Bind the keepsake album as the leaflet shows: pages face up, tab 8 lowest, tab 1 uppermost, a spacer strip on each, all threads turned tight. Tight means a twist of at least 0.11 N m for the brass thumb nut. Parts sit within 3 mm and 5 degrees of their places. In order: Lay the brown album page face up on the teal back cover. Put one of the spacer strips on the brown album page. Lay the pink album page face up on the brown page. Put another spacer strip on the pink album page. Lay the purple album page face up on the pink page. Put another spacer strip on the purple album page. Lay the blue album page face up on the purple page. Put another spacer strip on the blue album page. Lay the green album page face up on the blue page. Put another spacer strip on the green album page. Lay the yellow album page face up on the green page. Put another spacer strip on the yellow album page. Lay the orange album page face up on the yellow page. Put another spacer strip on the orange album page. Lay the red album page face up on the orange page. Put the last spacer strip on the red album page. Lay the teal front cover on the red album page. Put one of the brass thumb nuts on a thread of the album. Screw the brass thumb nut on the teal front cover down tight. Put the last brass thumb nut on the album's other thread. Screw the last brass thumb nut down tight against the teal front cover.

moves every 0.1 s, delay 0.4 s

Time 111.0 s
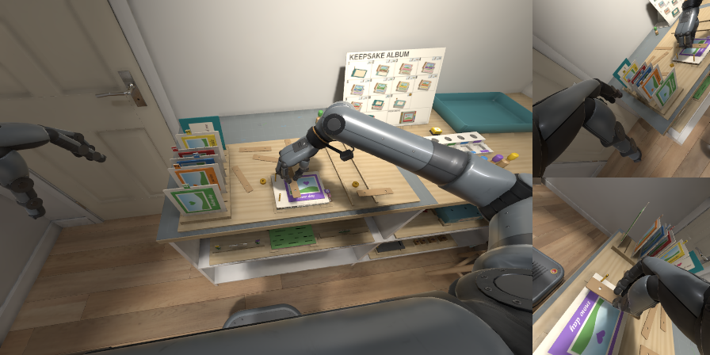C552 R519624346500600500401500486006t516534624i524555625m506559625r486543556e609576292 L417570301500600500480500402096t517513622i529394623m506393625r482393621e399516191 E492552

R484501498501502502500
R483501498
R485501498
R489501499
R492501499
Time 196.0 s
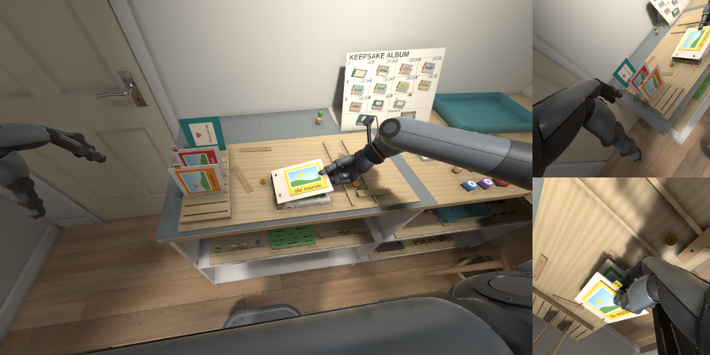C552 R545624350404525486524597511000t517539623i524555624m506554624r486542557e622555276 L417570301500600500480500402096t517513622i529394623m506393625r482393621e399516191 E492552

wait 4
R500500500
R500502500
R500503500
R500504500
R500504500
R500504500
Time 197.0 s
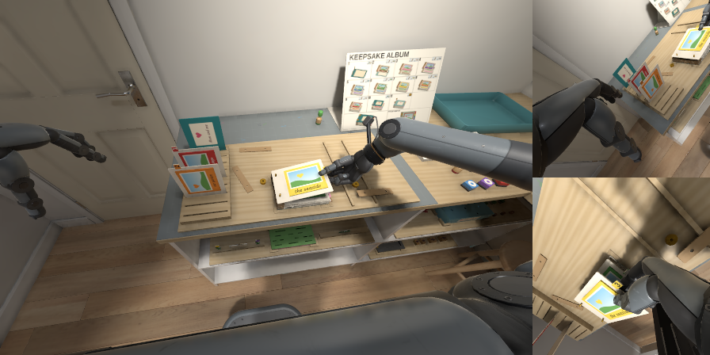C552 R545625350404525486524597511000t517539623i524555624m506554624r486542557e622555276 L417570301500600500480500402096t517513622i529394623m506393625r482393621e399516191 E492552

hold
hold
hold
hold
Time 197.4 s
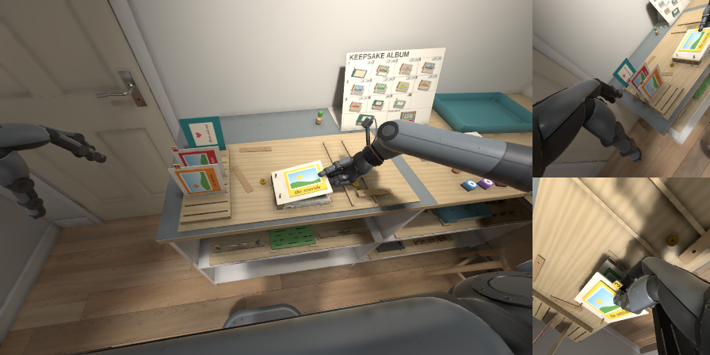C552 R545626350404525486524597510000t517539623i524555624m506554624r486542557e622556276 L417570301500600500480500402096t517513622i529394623m506393625r482393621e399516191 E492552

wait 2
Rt502513495i499493497m500493496
Rt500501500i500499500m500499500
Rt500499500i500501500m500501500
Rt500499500i500502500m500502500
Rt500499499m500502499
Rt500498500i500503500m500503500
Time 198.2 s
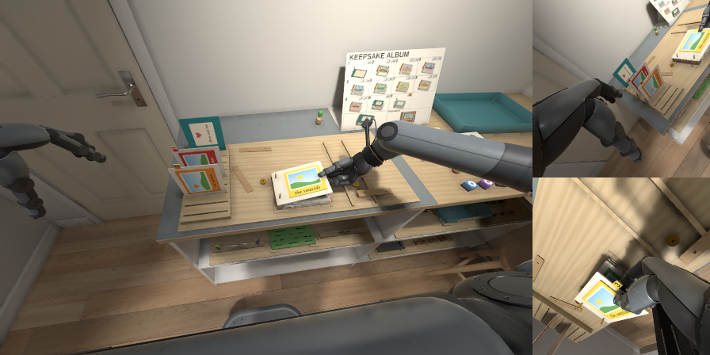C552 R545627350404525486524597511000t517539623i524555624m506554624r486542557e622556276 L417570301500600500480500402096t517513622i529394623m506393625r482393621e399516191 E492552

Rt500494500i501506500m500506500r500499504
Rt500495500m500505500r500499505
Ri500503500r500499505
Rt500499500r500499505
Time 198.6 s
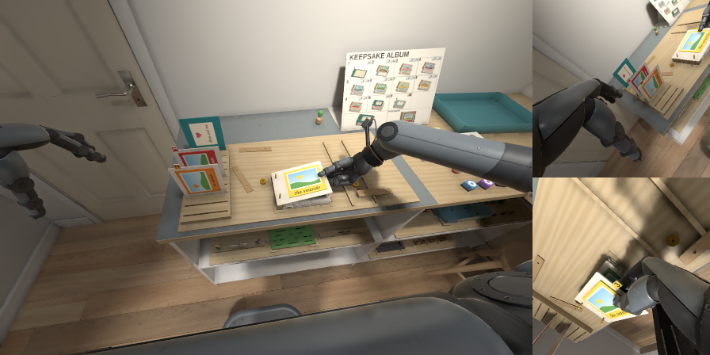C552 R545627350404525486524597511004t517536623i524558624m506557624r486542557e622556276 L417570301500600500480500402096t517513622i529394623m506393625r482393621e399516191 E492552

R501500500500500498500r500499505
R501500500500500496500
R501500500500500492500
R501501500499501488500r500500501e499492505
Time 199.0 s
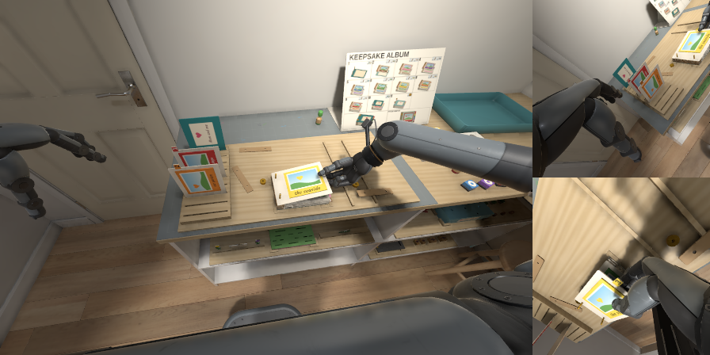C552 R545627350404525486524597511015t517532623i525563624m506562624r487541562e622556276 L417570301500600500480500402096t517513622i529394623m506393625r482393621e399516191 E492552

R502502500499502484500
R503501500499502483500
R505500500500501484500
R509500501500501486500i500499500
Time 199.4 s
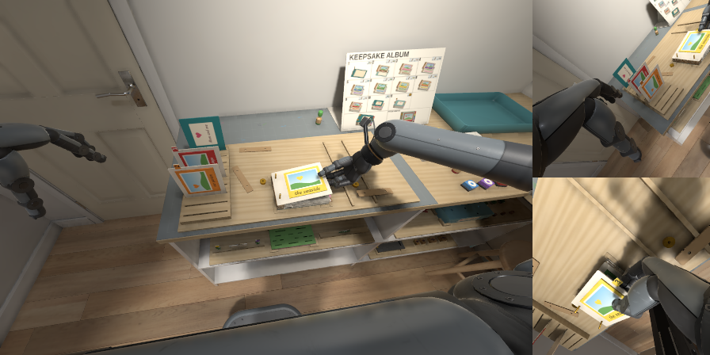C552 R545627350407534486532594510015t517531623i525563625m506562624r487540566e622555277 L417570301500600500480500402096t517513622i529394623m506393625r482393621e399516191 E492552

R513499502501501487500
R515497502501500488500
R515493502501500488500
R513487502502500487500
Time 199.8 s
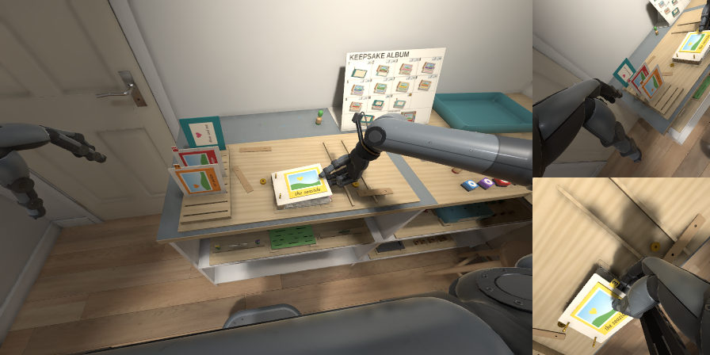C552 R548628350417555488554584509015t517531623i525563624m506562624r487540567e621553279 L417570301500600500480500402096t517513622i529394623m506393625r482393621e399516191 E492552

R510482501503497486500
R509481500504493484500
R512483501506488484500
R515489501507481486500
